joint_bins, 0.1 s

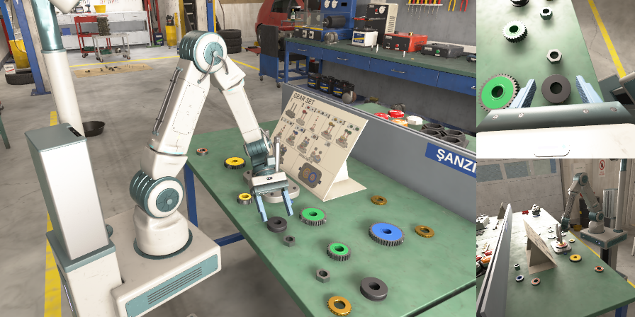R joints 0 21 -3 135 -54 55 -28, 355 -159 44, -24 -66 -71, -94 33 1, 73. Torso joints 469. Base. Camera -276 -767 644, 56 70 -43, 77 -63 -2

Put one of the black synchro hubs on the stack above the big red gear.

128 132 127 128 126 125 132 169 128 128 128 128
